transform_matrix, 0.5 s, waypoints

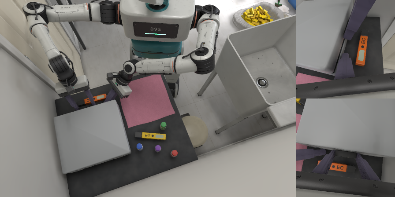R 487 -314 71, 31 14 -94, 38 -92 -1, 70. L 452 -229 25, 46 -53 -71, -75 -66 1, 0. Base. Camera 751 29 921, -36 -5 -93, -8 100 -2
right matrix: 0.868 0.385 0.314 0.487 0.359 -0.923 0.139 -0.314 0.343 -0.008 -0.939 0.071; gripper: 0.070
left matrix: 0.479 -0.748 0.459 0.452 -0.525 -0.663 -0.533 -0.229 0.704 0.014 -0.710 0.025; gripper: 0.000
base: 0.000 0.000 0.000

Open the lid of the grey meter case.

right matrix: 0.852 0.402 0.337 0.490 0.373 -0.916 0.149 -0.311 0.368 -0.001 -0.930 0.100; gripper: 0.055
left matrix: 0.481 -0.732 0.482 0.454 -0.518 -0.681 -0.517 -0.228 0.707 -0.001 -0.707 0.025
